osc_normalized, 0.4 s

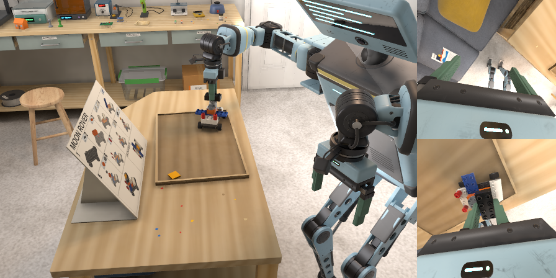R 351 -525 947, 0 0 -100, -66 -75 0, 31. L 497 283 1081, 0 0 -100, 0 -100 0, 110. Camera 1013 702 1628, -39 -75 -54, -88 47 -2

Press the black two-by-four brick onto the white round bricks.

[0.002, 0.005, -0.021, 0.001, -0.001, 0.020, 0.61, 0.000, 0.000, 0.000, 0.000, 0.000, 0.000, -1.00]
